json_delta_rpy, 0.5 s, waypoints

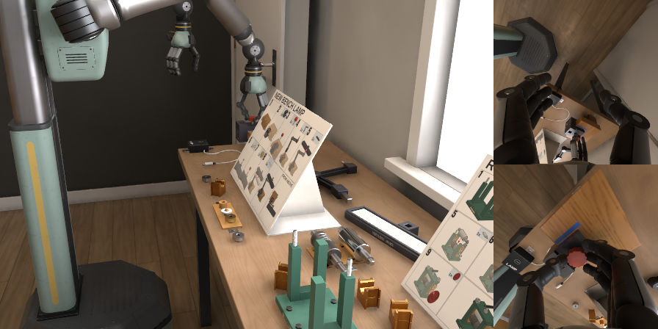R 605 -1 128, -1 0 -100, 81 -58 -1, 27, tips 0 -21 145, 23 18 146, 0 24 147, -23 18 146. L 405 273 260, -1 0 -100, 86 51 -1, 75, tips 0 48 145, 23 -45 147, 0 -45 147, -23 -45 147. Base. Camera 180 -1601 557, 23 91 -35, 97 -24 0

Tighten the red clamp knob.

{"right": {"position": {"x": 1.1, "y": 2.1, "z": -1.6}, "rotation": {"roll": -0.2, "pitch": 0.1, "yaw": -43.4}, "grip": 0.08, "thumb": {"thumb_x": 0.0, "thumb_y": 27.4, "thumb_z": -12.5}, "index": {"index_x": 0.0, "index_y": -14.5, "index_z": -5.4}, "middle": {"middle_x": 0.0, "middle_y": -22.1, "middle_z": -7.1}, "ring": {"ring_x": 0.0, "ring_y": -14.5, "ring_z": -5.1}}, "left": {"position": {"x": 0.1, "y": 0.2, "z": 0.0}, "grip": 0.61, "thumb": {"thumb_x": 0.0, "thumb_y": 0.5, "thumb_z": 0.0}, "index": {"index_x": 0.0, "index_y": -0.4, "index_z": 0.0}, "middle": {"middle_x": 0.0, "middle_y": -1.3, "middle_z": 0.0}, "ring": {"ring_x": 0.0, "ring_y": -0.4, "ring_z": 0.0}}, "base": {"forward": 0.0, "left": 0.1, "turn_left": 0.0}}
